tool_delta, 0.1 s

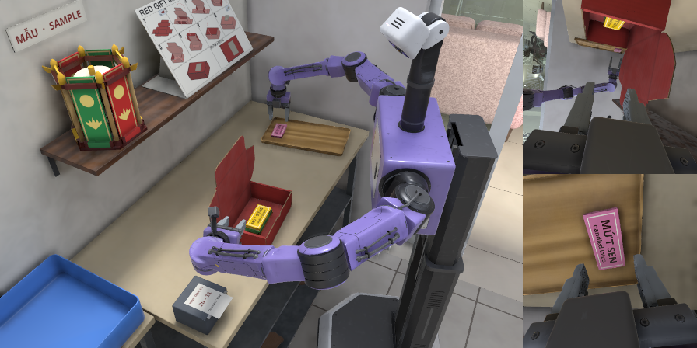R 42 1069 1715, 2 100 8, -97 0 26, 62. L -111 940 932, 26 37 89, -96 0 28, 41. Base. Camera 1947, -2 63 78, 100 3 0

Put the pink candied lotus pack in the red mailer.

R511499542500509501500 L500500500 B500500500
